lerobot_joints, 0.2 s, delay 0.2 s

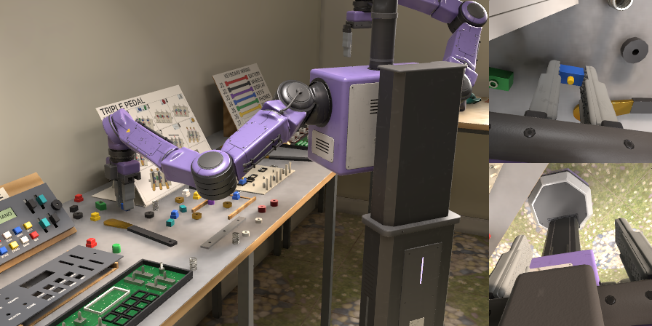R joints 141 43 86 109 87 135 -158, 334 -130 386, 0 0 -100, 0 -100 0, 94. L joints 134 128 61 102 -68 -128 133, 264 636 32, 0 0 -100, -95 -32 0, 25. Torso joints 686. Base. Camera -1207 917 597, 88 -37 -30, -39 -92 0
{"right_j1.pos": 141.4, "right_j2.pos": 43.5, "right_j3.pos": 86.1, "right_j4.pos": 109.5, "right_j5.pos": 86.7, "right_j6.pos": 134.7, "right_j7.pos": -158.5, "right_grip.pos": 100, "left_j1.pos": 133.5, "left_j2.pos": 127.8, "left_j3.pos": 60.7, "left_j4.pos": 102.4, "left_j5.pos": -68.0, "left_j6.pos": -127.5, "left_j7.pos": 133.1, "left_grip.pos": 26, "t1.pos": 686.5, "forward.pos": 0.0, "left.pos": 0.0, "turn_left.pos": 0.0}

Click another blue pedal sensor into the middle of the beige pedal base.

{"right_j1.pos": 141.5, "right_j2.pos": 43.4, "right_j3.pos": 86.1, "right_j4.pos": 109.4, "right_j5.pos": 86.7, "right_j6.pos": 134.7, "right_j7.pos": -158.5, "right_grip.pos": 100, "left_j1.pos": 126.1, "left_j2.pos": 123.1, "left_j3.pos": 70.4, "left_j4.pos": 109.2, "left_j5.pos": -53.2, "left_j6.pos": -136.0, "left_j7.pos": 144.3, "left_grip.pos": 15, "t1.pos": 686.2, "forward.pos": 0.0, "left.pos": 0.0, "turn_left.pos": 0.0}
